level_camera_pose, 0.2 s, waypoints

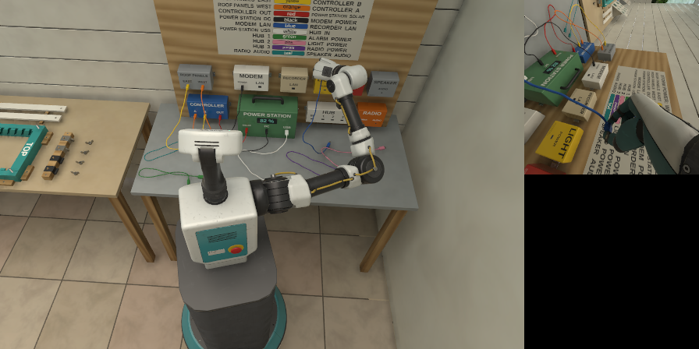R 253 880 1167, 18 56 81, -97 -5 25, 3, tips 14 34 124, 16 59 126, 7 45 63, -10 43 57, -22 42 51. Base. Camera 2168, 1 80 60, 100 -1 0
R563720542518556581403495525003t500500500i500500500m500500500r500500500l500500500 B500500500

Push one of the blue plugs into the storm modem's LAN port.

R563714542518553583403493525000t501510497i501491497
